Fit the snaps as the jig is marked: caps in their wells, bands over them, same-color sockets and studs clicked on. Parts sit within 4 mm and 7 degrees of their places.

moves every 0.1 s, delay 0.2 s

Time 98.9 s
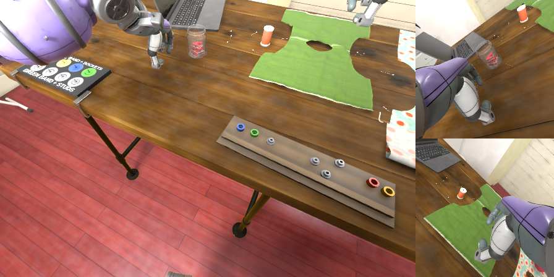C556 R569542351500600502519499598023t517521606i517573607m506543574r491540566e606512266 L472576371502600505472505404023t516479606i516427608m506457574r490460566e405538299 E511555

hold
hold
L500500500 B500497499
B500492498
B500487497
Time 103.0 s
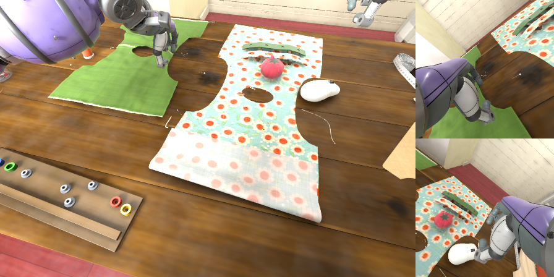C556 R569542351500600502519498598023t517520606i517573608m506543575r491540566e606512265 L474577372502600505472505404023t516479606i516427608m506457574r490460566e407538299 E511555

B513487495
B507494497
hold
hold
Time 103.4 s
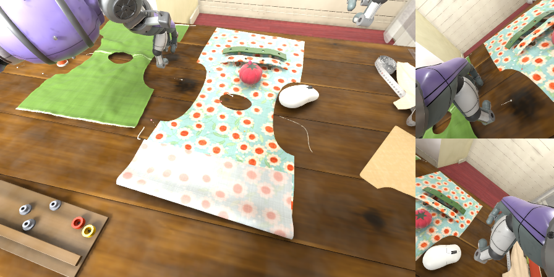C556 R569542351500600502519498598023t517520606i517573608m506543575r491540566e606512266 L474576372502600505472505404023t516479606i516427608m506457574r490460566e407538300 E511555

hold
hold
hold
hold
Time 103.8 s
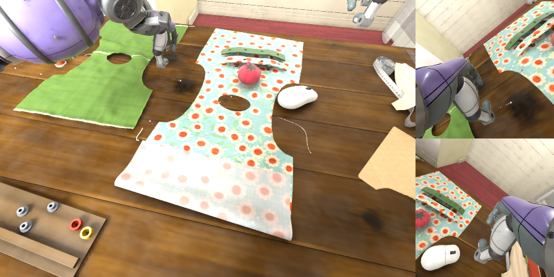C556 R569542351500600502519498598023t517520606i517573608m506543575r491540566e606512266 L474576372502600505472506404023t516479606i516427608m506457574r490460566e407538300 E511555

hold
R498503505 L506500503
R496507512 L514500506500499500500
R493513522 L525500512500498500500
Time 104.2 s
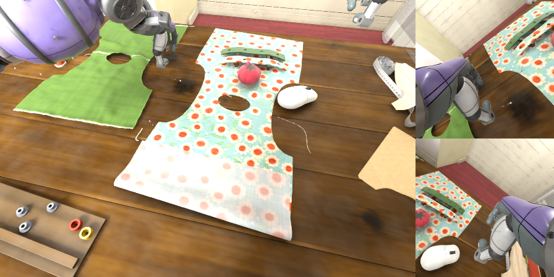C556 R569542352500600502519498598023t517520606i517573608m506543575r491540566e606512266 L474576372502600505472506404023t516479606i516427608m506457574r490460566e407538300 E511555

R490518531 L533500517499497500500
R489522537501500500500 L541500519499497500500
R488525540 L545500521500497501500
R488531538502499499500 L547502522500497501500
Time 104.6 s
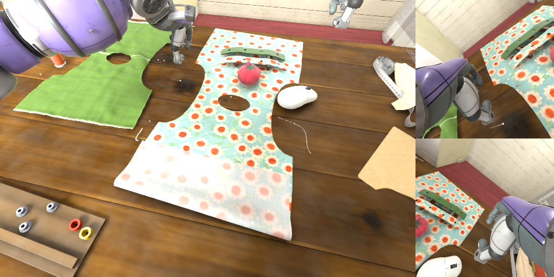C556 R566547360500600501519499598023t517520606i517573608m506543575r491540566e601514272 L484576377502600504475505403023t516479606i516427608m506457574r490460566e417539306 E511555

R489537533 L546504522500497500500e553495513
R492542525 L541509519500497500500
R493546519 L535513516
R496544512 L521515510501499500500
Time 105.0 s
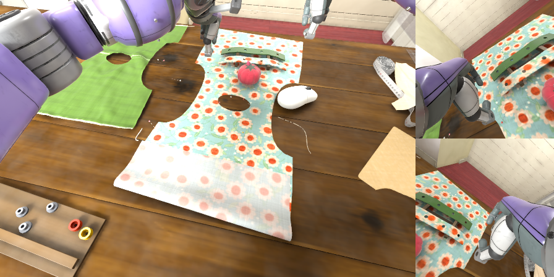C556 R561560376501600502518498598023t517520606i517573608m506543575r491540566e589520283 L503577386501600503479503402023t516479606i516427608m506457574r490460566e439538313 E511555

R498540506 L508514505501499500500
R499529502 L501509502
R500519500 L500503500
R500508500
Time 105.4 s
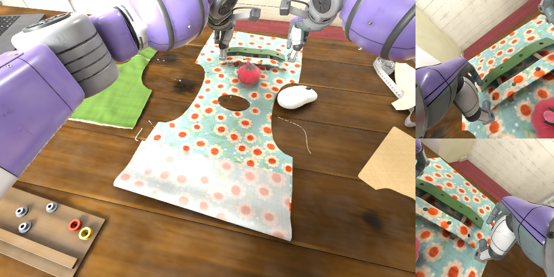C556 R559581382501600503518497598023t517520606i517573608m506543575r491540566e583529286 L514584391500600503482503402023t516479606i516427608m506457574r490460566e453539314 E511555

R500503500
hold
hold
R500496500 L500496500
R500493499 L499492499
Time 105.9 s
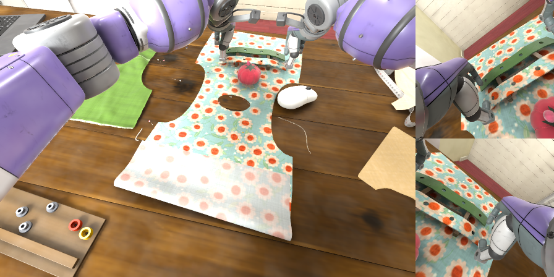C556 R559584382501600503518497598023t517520606i517573608m506543575r491540566e583532286 L513584391501600503482503402023t516479606i516427608m506457574r490460566e453539314 E511555

R497493496500499500500 L496493495500499500500
R494496494500498500500 L494497492500498500500
R496501496 L495502494
R499505498 L498507497
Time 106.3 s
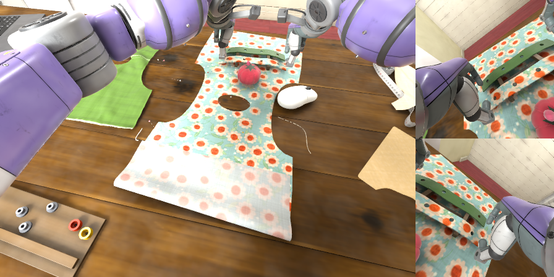C556 R559582381501600503518497598023t517520606i517573608m506543575r491540566e584531286 L513582390500600503482503402023t516479606i516427608m506457574r490460566e451539314 E511555

R500505500
L501502500
hold
hold
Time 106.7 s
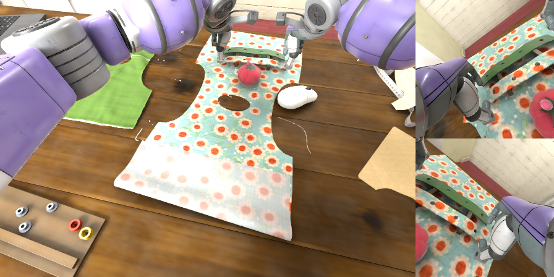C556 R558583380501600503516497599023t517520606i517573608m506543575r491540566e585531286 L511584388500600503483503401023t516479606i516427608m506457574r490460566e449540314 E511555

R500510500 L500508500
R500518500 L500516500500499499500
R500517500 L500516500
R500510500 L500511500
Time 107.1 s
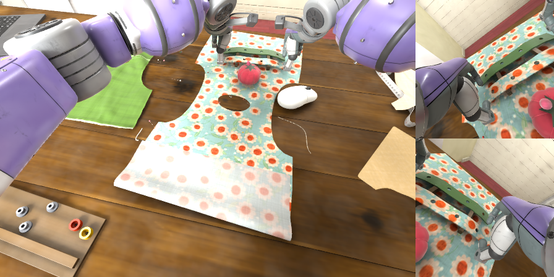C556 R558586380501600503516497599023t517520606i517573608m506543575r491540566e584532286 L512586388501600503483503401023t516479606i516427608m506457574r490460566e449541314 E511555

R500507500 L500507499
R500504500 L500504500
L500502500
hold
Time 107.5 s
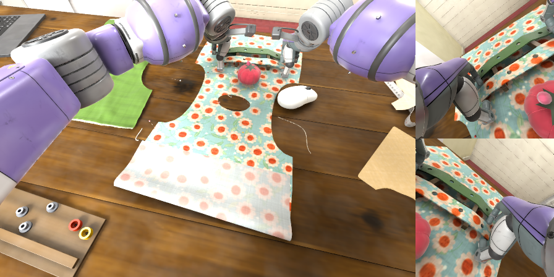C556 R558590380501600503517497599023t517520606i517573608m506543575r491540566e584535286 L512590388501600503484504401023t516479606i516427608m506457574r490460566e449544313 E511555

Rt500502501i500497500 Lt501497500i501503500
Rt500504501i500495500 Lt501495501i501505500
Li501505500
Rt501504500i501495500 Li500505500
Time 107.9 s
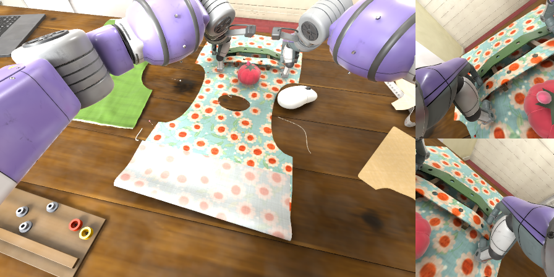C556 R558590380501600503516497599023t517521606i517573608m506543575r491540566e584535286 L512590388501600503484504401022t516479606i517428608m506457574r490460566e449544313 E511555

Ri501495500 Lt500498500i500504500
Rt500503500 Lt500502499i500501499
Rt499500500i500498499m500500499r500500499 Lt500498499i500504499m500500498r500500498
Rt500502500i500497499m500500497r500500497 Lm501500497r500500497
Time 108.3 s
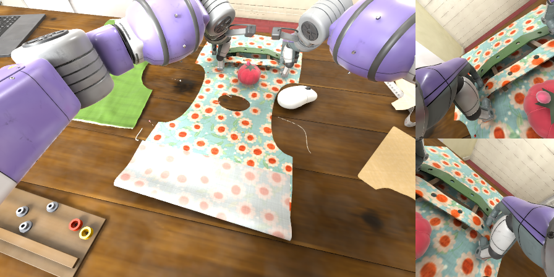C556 R558590380501600503516497599015t517525606i518566608m506543575r491540566e584535286 L512590388501600503484503401014t517475607i517434608m506457574r490460566e449544313 E511555

Lm501500497r500500497
R501499500t500502500m500500497r500500497 L500498501t500498500i500503499m500500497r500500497
R501496500t500503500i500498500m500500497r500500497 L500496501t500498500m500500497r500500497
R500491501m500500497 L501491500t500497500m500500497e500492502
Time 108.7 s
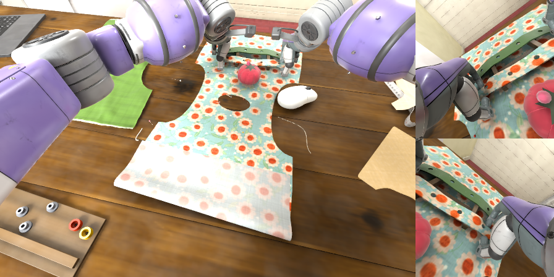C556 R558590380501600503516497599011t517527606i518563607m506543572r491540564e584535286 L512590388501600503484503401011t517473606i518437607m507457571r490460563e449544313 E511555

R500487500m500500497r500501498 L500486500t501498500m500499498r500499498
R500484500t501501500i500501500 L500483500i500499500
R500484500r499501499 L500484500r500499500
R500487500m500500501r499500500 L500487500i500498501m500500502r500500501
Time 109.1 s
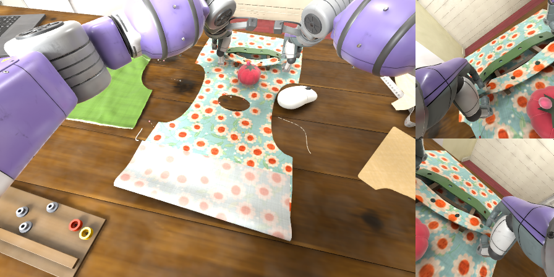C556 R558586380501600503517497599008t517529606i518561607m506543568r491541561e584533286 L512586388501600503484504401008t517470606i518439607m506456567r490459560e449541313 E511555

R500492500i500501500m500500502r500500501 L500491500t500501500r500500502
R499496500t500499500r500500502 Lm500500503r500501502
Rm500500502r500500502 Lr500501502
Rm500500502r500500502 Lm500500502r500500502
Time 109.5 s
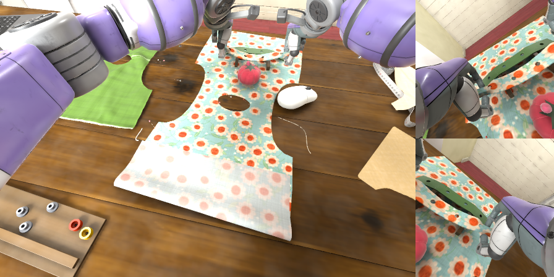C556 R558581380501600503517497599009t518530606i518563607m506543569r490541561e585531286 L512581388501600503484504401009t518471606i518437607m506456569r490459561e449539314 E511555

Rm500500502 Lm500500502
R500499500t500501500 L500499500
R500493500 L500493500r500500501
R499485498m500500499 L498485499500501500500
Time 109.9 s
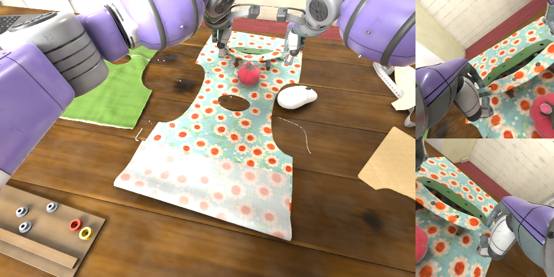C556 R558581380501600503516497599010t518529606i518563607m506543571r490541563e585531286 L512581388501600503484504401010t518471606i518436608m506456572r490459563e449539314 E511555

R494476493500502500500r500500499 L494476497500503500500
R488471487500505500500 L489470495500505500500
R481471480500508500500t500499500r500499500 L484471492500507500500
R476476475500509500500m500500501 L479476489500509500500e470489497
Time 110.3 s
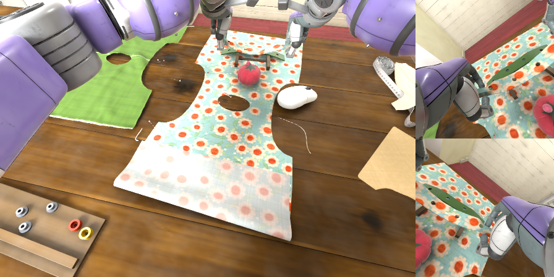C556 R556573378501600503519496598009t518529606i518563607m506543571r490541563e585527285 L510573387501600503481504402010t518471606i518436608m506456572r490459564e447536314 E511555

R473482473500510500500r500500501 L477482488500510500500
R470487471500511500500r500500501 L476486487500511500500
R469491469500511500500t500501500 L476490486499511500500
R469494469499511500500 L477493486499511500500
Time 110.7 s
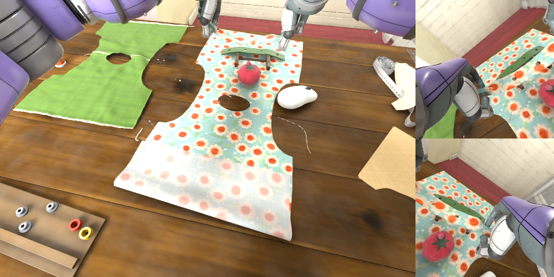C556 R545564367501600504533496594010t518529606i518563607m506543571r490540563e587521284 L501563382502600504468504405010t518471606i518436608m506456572r490459564e435532313 E511555

R468495469499511500500m500500499r500500499 L477495486500512500500
R468497471499511500500 L477497487500511500500
R467499471499511500500 L477498486499511501500
R467501470499511500500t500499500e476492510 L477499486499511501500
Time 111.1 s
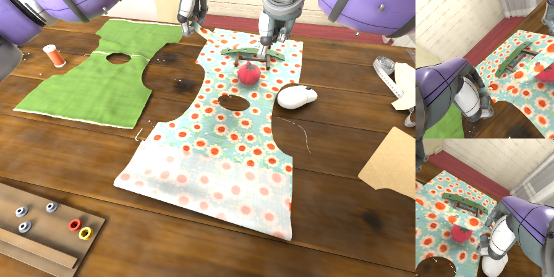C556 R532561354502600504548495588009t518529606i518563607m506543571r490540563e583518286 L491560376502600504452505412010t518471606i518436608m506456572r490459564e422532309 E511555

R467504470499511500500m500500501r500500501e473484508 L478503486500511500500
R469509473499510500500e470481507 L480509486500510500500
R473518477500509500500e473487506 L483518488499509500500
R480526482500507500500t500501500e477494505 L487526491499507500500
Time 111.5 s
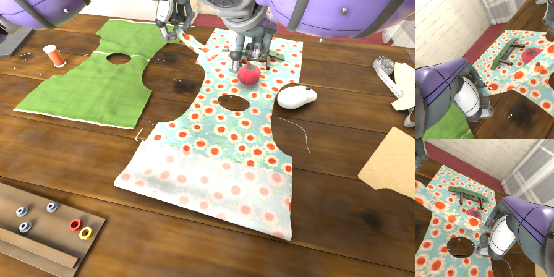C556 R518562341502600504562496579010t518529606i518563607m506543571r490540563e573514290 L481561370502600504438504422010t518471606i518436608m506456572r490459564e412534304 E511555

R489523490499504500500r500500499e485501504 L493523496500504500500
R496518497m500500499e494507503 L497518498
R499509499e498503501 L500509499
R500503500e500500500 L500503500
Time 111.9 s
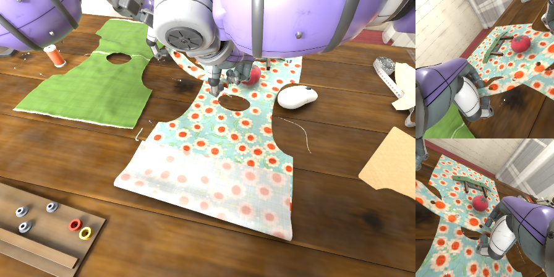C556 R510571334503600503568496573009t518529606i518563607m506543571r490540563e563510292 L477570367502600503432504427010t518471606i518436608m506456572r490459564e405537299 E511555

Rt500499500m500500501e500500500
Rr500500501
hold
R500500500 B499502501
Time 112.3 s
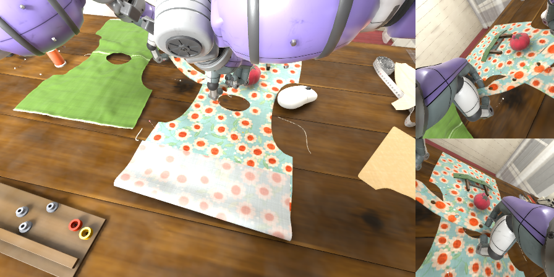C556 R510573334503600503568496573009t518529606i518563607m506543571r490540563e562511293 L476572367502600503432504427010t518471606i518436608m506456572r490459564e405538298 E511555

Rt500501500 B496506503
B493510504
Rm500500499r500500499 B491513506
B489517508
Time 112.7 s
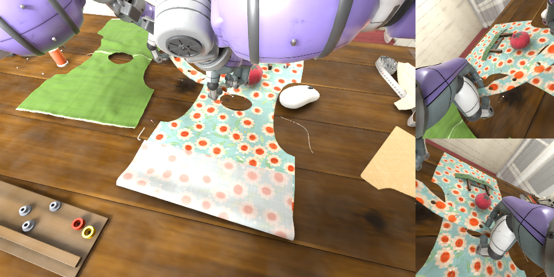C556 R510573334502600503568496573010t518529606i518563607m506543571r490540564e562511292 L476572367502600503432503427010t518471606i518436608m506456572r490459564e404538298 E511555

B487521510
B485523511
Rt500499500m500500501r500500501 B482526513
B480529514
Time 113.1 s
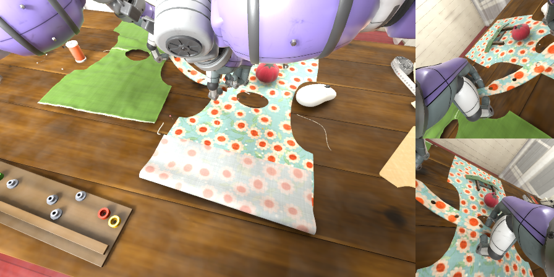C556 R510573334503600503568496573009t518529606i518563607m506543571r490540563e564511293 L476572367502600503432503427010t518471606i518436608m506456572r490459564e407538299 E511555

B479531515
Rm500500501 B478534516
Rt500501500 B477536517
B475537517
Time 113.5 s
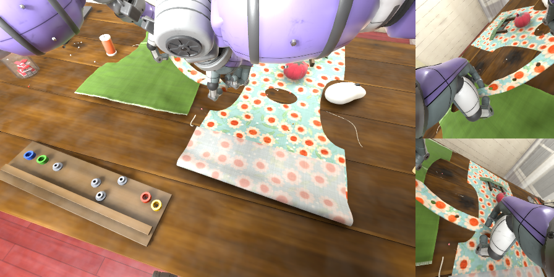C556 R510573334503600503568496573010t518528606i518563607m506543571r490540564e562511293 L476572367502600503432504427010t518471606i518436608m506456572r490459564e405538298 E511555

Rm500500499r500500499 B474538518
B474538518
B474538519
B475538518
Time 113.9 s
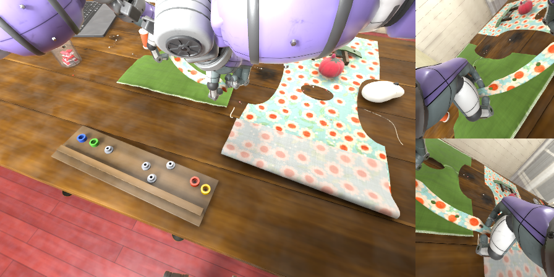C556 R510573334503600503568496573009t518529606i518563607m506543572r490540564e562511293 L476572367502600503432504427010t518471606i518436608m506456572r490459564e405538298 E511555

Rt500499500m500500501r500500501 B476537518
B476535517
B476535517
B478532515
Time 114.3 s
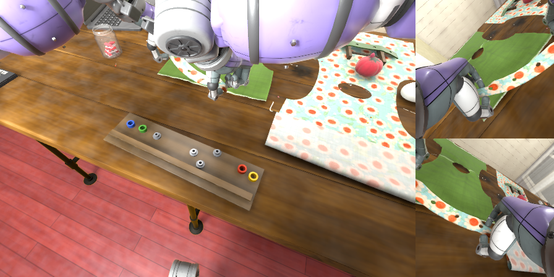C556 R510573334503600503568496573010t518529606i518563607m506543571r490540563e565511293 L476572367502600503432504427010t518471606i518436608m506456572r490459564e408538300 E511555

Rt500501500 B480530514
B482528513
Rm500501499r500500499 B483526513
B485522511
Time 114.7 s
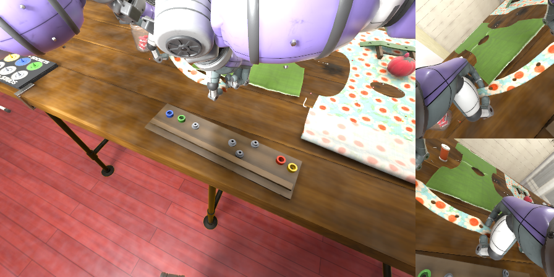C556 R510573334503600503568496573010t518529606i518563607m506543572r490540564e564511293 L476572367502600503432504427010t518471606i518436608m506456572r490459564e407538299 E511555

B488518509
B490515507
Rt500499500m500500501r500500501 B492512505
B495508503
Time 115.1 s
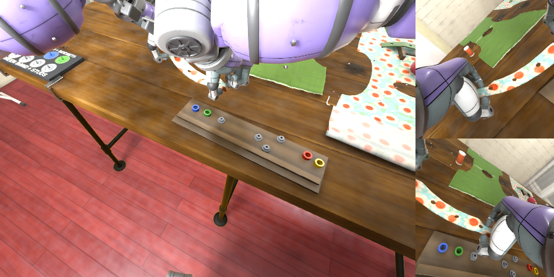C556 R510573334503600503568496573010t518529606i518563607m506544571r490540563e564511293 L476572367502600503432504427010t518471606i518436608m506456572r490459564e406538299 E511555

B498504502
Rm500500501 B500502501
B503503502
Rt500501499 B505507504
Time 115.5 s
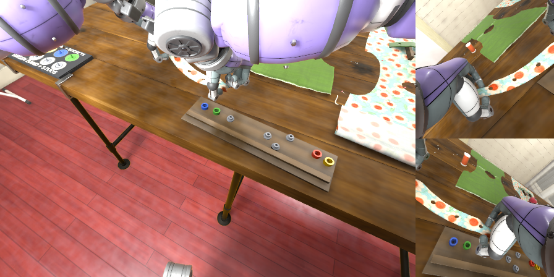C556 R510573335503600503568496573010t518528606i518563607m506544572r490540564e563511293 L476572367502600503432504427010t518471606i518436608m506456572r490459564e405538298 E511555

Rm500500499r500500499 B507512506
B509516507
B512520509
Rm500500499 B514523511
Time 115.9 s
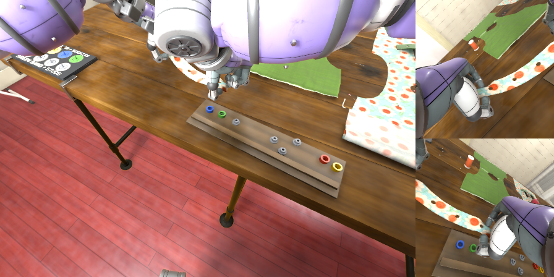C556 R510573335503600503568496573010t518529606i518563607m507544572r490540563e563511292 L476572367502600503432504427010t518471606i518436608m506456572r490459564e406538298 E511555

B515526512
B516528513
B518531515
B520534516
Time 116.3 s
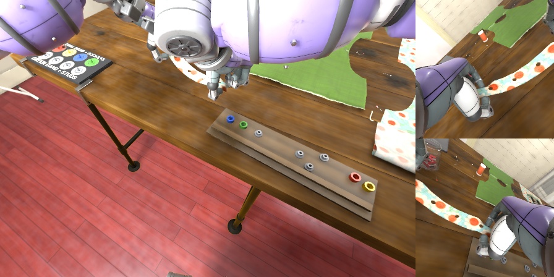C556 R510573334503600503568496573010t518529606i518563607m507544571r490540563e564511291 L476572367502600503432503427010t518471606i518436608m506456572r490459564e407538297 E511555

B521535517
B522536518
B523538518
B523539518
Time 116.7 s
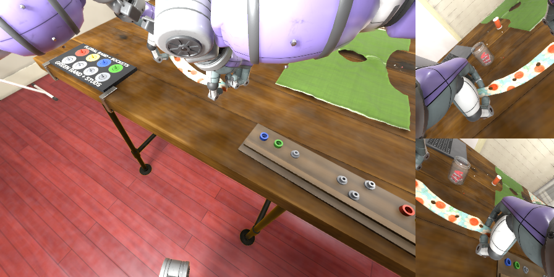C556 R510573334503600503568496573010t518529606i518563607m507544571r490540563e565511290 L476572367502600503432504427010t518471606i518436608m506456572r490459564e407538297 E511555

B522538518
B522538518
B523539518
B522537518
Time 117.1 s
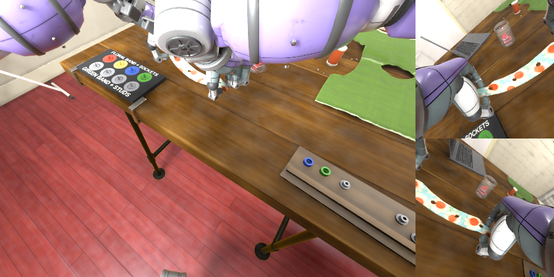C556 R510573334503600503568496573010t518529606i518563607m507544571r490540563e563511292 L476572367502600503432504427010t518471606i518436608m506456572r490459564e405538298 E511555

B521536518
B520534516
B519532515
B517529514
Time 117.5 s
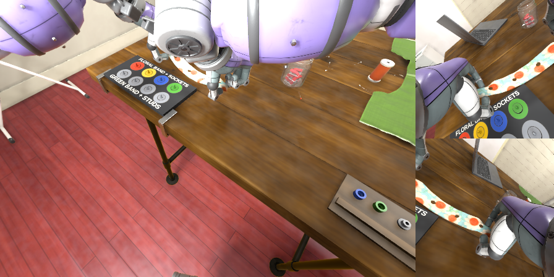C556 R510573334503600503568496573010t518529606i518563607m507544571r490540563e565511290 L476572367502600503432504427010t518471606i518436608m506456572r490459564e407538297 E511555

B516527513
B515524511
B513520510
B510517508
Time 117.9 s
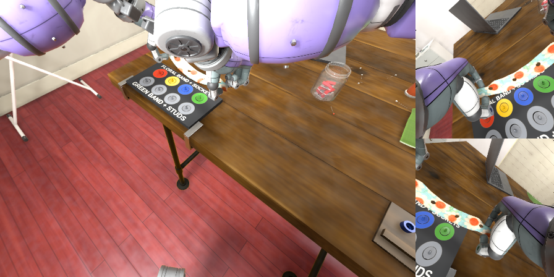C556 R510573334503600503568496573010t518529606i518563607m507544571r490540563e562511292 L476572367502600503432504427010t518471606i518436608m506456572r490459564e405538298 E511555

B507513506
B505510504
B504506503
hold
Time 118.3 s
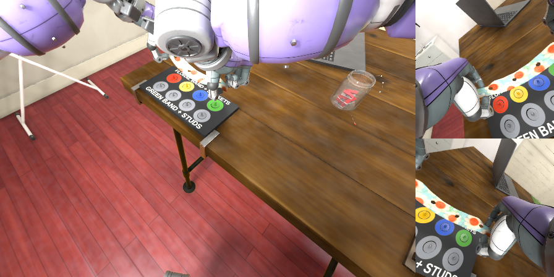C556 R510573334503600503568496573010t518529606i518563607m507544571r490540563e563511292 L476572367502600503432504427010t518471606i518436608m506456572r490459564e406538298 E511555

hold
hold
hold
hold
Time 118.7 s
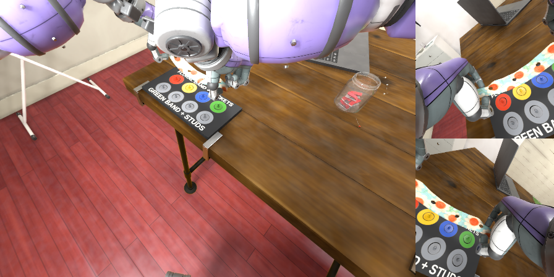C556 R510573334503600503568496573010t518529606i518563607m507544571r490540563e562511293 L476572367502600503432504427010t518471606i518436608m506456572r490459564e405538298 E511555

hold
hold
R498504499 L498504498
R497508498 L496508498
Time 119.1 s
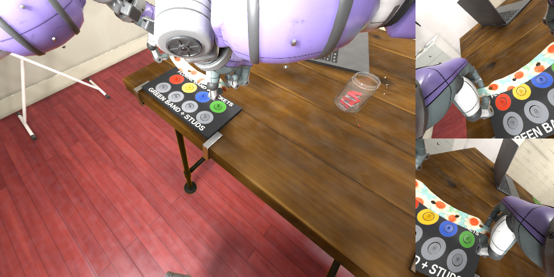C556 R510573334503600503568496573010t518529606i518563607m507544571r490540563e562511292 L476572367502600503432504427010t518471606i518436608m506456572r490459564e405538298 E511555

R497514498 L497514498
R498517499500501500500 L499517499
R500515500 L500515500
R500510500 L500510500
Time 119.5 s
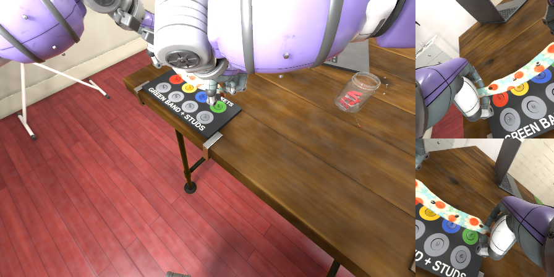C556 R509577334503600503568496573010t518529606i518563607m507544571r490540563e562513293 L475576366502600503432503427010t518471606i518436608m506456572r490459564e404540297 E511555

R500504500
L500501500
hold
hold
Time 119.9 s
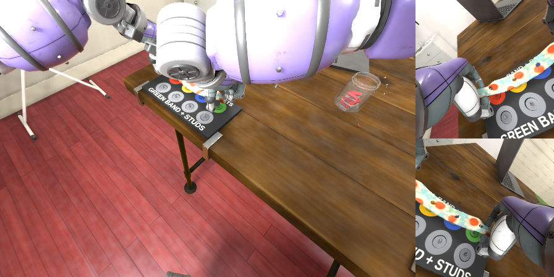C556 R509581334503600503569496572010t518529606i518563607m507544571r490540563e561516294 L475580366502600503432504427010t518471606i518436608m506456572r490459564e404541297 E511555

R500501501 L500501500
R501502501 L499502500
R501504501 L499504500
R501506500 L500507500
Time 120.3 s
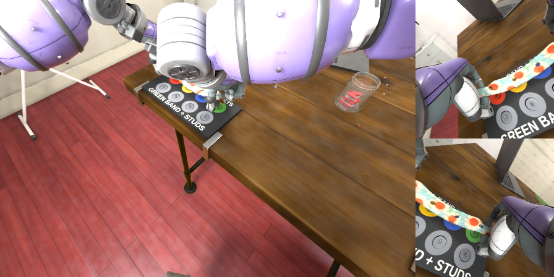C556 R509581334503600503569496572010t518529606i518563607m507544571r490540563e561516294 L475580366502600503432504427010t518471606i518436608m506456572r490459564e404542297 E511555

R500507499 L500509500
R500508499 L499510500
R501508499 L498509501
R501507499 L499508501
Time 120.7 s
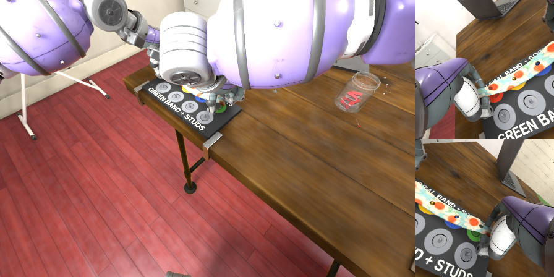C556 R509584334503600503569496573010t518529606i518563607m507544571r490540563e561517294 L475583366502600503432504427010t518471606i518436608m506456572r490459564e404543296 E511555

R501506499 L500507501
R501505500 L499505501
Rt500499500i500501500m500500501 L499503500t500501500i500499500
Rt499498501i499503501m500500503r500500502 Lt499502500i499497500m500500502r500500501
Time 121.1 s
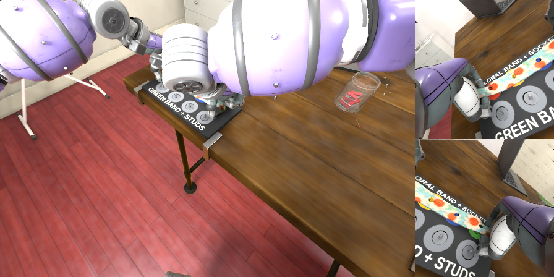C556 R510586334503600503569496572010t518529606i518563607m507544571r490540563e561519294 L475586366502600503432504427010t518471606i518436608m506456572r490459564e404544296 E511555

Rt499497501i499504501r500500503 Li499496500r500501502
Rm500500503
Lt500501501r500500501
hold
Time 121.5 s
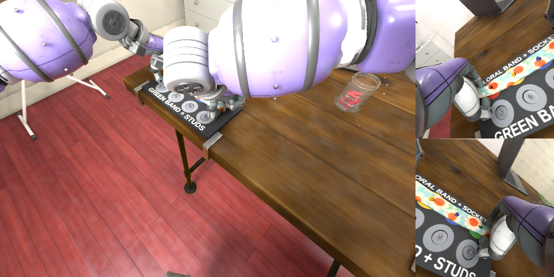C556 R510587334503600503569496573014t517527606i517567608m507544573r490540565e561519294 L474587366502600503432504427014t517473606i517433608m506456574r490460566e404544296 E511555

hold
hold
hold
L500500501
